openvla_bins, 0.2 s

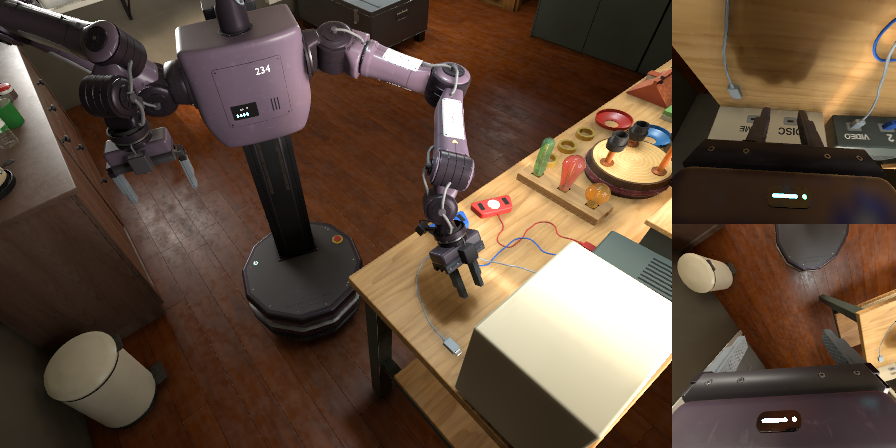R -347 -71 820, 10 65 75, 95 -28 11, 110. L 301 140 916, 41 86 30, 81 -49 32, 39. Base. Camera 891, -10 -66 -75

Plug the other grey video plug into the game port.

128 128 128 128 128 128 255 128 129 128 128 128 128 90 142 89 128
